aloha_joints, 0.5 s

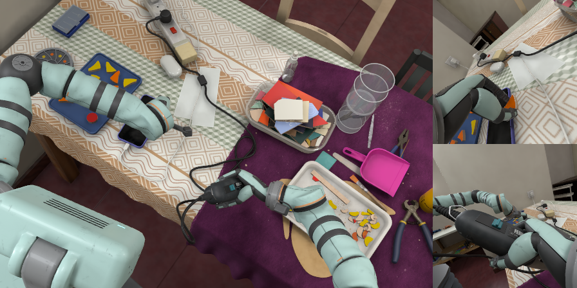R joints 101 54 -108 90 -3 65 115, 447 -26 161, -79 48 -37, 49 87 8, 13, tips 11 14 106, 21 47 104, 5 33 91. L joints 83 61 -82 109 79 -105 145, 557 232 43, 0 1 -100, -78 -63 0, 8, tips 13 -24 105, 13 -52 106, 6 -37 57. Torso joints 170. Base. Camera 126 -202 1155, 38 23 -90, 63 -77 7
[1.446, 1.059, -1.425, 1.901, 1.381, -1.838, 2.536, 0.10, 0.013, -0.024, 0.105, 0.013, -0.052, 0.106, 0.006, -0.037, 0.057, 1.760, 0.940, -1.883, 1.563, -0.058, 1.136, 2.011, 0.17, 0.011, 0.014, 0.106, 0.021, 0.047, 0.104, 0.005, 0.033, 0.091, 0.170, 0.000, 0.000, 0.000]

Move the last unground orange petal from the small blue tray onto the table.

[1.459, 0.837, -1.400, 1.764, 1.239, -1.683, 2.232, 0.00, 0.014, -0.030, 0.103, 0.014, -0.046, 0.104, 0.006, -0.037, 0.057, 1.764, 0.941, -1.884, 1.566, -0.059, 1.133, 2.014, 0.00, 0.015, 0.029, 0.105, 0.017, 0.033, 0.099, 0.005, 0.029, 0.087, 0.170, 0.000, 0.000, 0.000]
